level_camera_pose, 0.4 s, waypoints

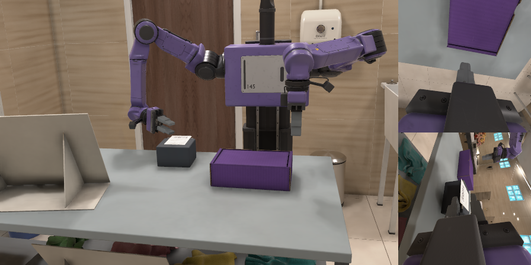R -129 396 1536, 68 17 -71, 12 -99 -12, 26. L 273 326 1160, -1 100 -2, 25 2 97, 0. Base. Camera 493, -1 26 96, 100 4 0
R468599634568517429512401488026 L568581540499600498525502597000 B500500500

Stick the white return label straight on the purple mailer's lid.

R476604625569511428507401492026
